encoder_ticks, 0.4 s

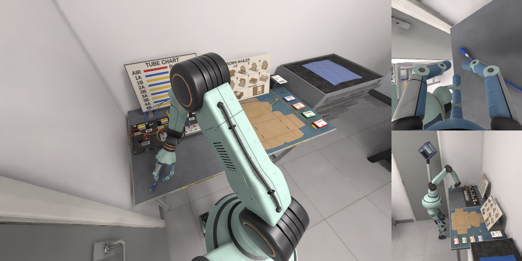R joints -19 42 114 52 57 22, 288 282 62, -50 55 -67, 45 -49 -74, 26, tips 0 -21 147, 18 11 146, -18 11 147. Torso joints 315. Base. Head -20 53. Camera 38 184 709, 56 -21 -80, -34 -94 0
1836,2528,3346,2643,2695,2299,26,0,-21,147,18,11,146,-18,11,147,315,0,0,2048,1820,2652

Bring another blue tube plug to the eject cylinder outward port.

1782,2576,3318,2690,2669,2293,27,0,-22,147,19,11,146,-19,11,146,315,0,0,2048,1820,2652
